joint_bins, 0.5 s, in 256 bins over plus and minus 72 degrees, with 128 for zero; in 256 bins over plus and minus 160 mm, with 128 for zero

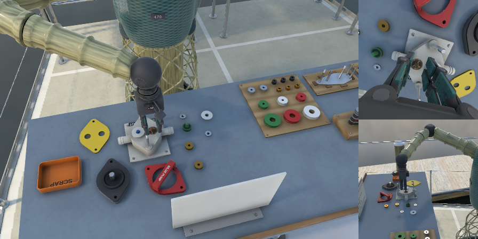R joints 110 33 69 107 103 76 -119, 704 -51 98, 0 0 -100, 14 -99 0, 29. Torso joints 597. Base. Camera 1305 -17 879, -62 6 -78, 10 100 0

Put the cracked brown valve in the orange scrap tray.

125 128 126 128 125 125 128 67 128 128 128 128
